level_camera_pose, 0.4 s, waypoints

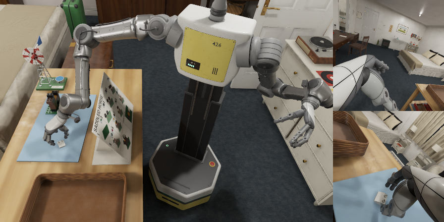R -485 1012 735, 0 100 0, -83 0 -55, 49, tips 13 18 134, 26 83 135, 7 83 135, -11 43 71. L 523 707 600, -78 59 -20, -20 6 98, 104, tips 9 10 133, 25 -112 135, 6 -113 135, -11 -113 131. Camera 1066, 5 72 69, 100 -7 0
R379753434500600500417500445049t500500500i500500500m500500500r500500500 L631677400422559480480506598104t500500500i500500500m500500500r500500500

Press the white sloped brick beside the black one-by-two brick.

R379759434500600500417500445040t501505500i500496500m500496500r500500499 L631677400422559480479506598104
